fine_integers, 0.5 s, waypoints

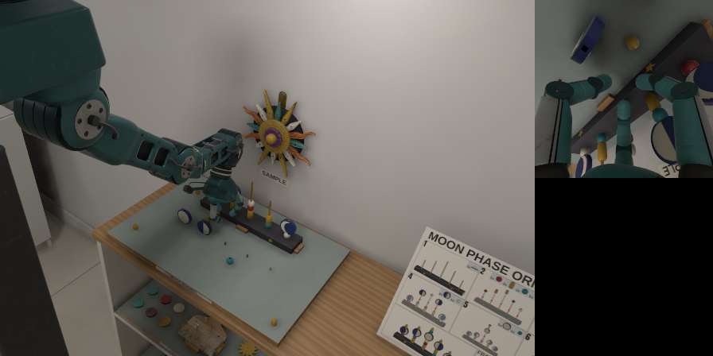R 561 27 66, 20 2 -98, 97 13 20, 35, tips 0 -26 152, 22 13 152, -22 13 153. Base. Camera -302 -552 952, 72 37 -58, 50 -86 8
56060,2701,6576,19745,22498,2205,3513,0,-2598,15209,2242,1294,15242,-2228,1287,15266,0,0,0

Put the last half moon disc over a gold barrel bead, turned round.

55182,4820,7496,26471,15179,2234,3522,0,-2606,15207,2265,1277,15237,-2251,1269,15262,39,0,6
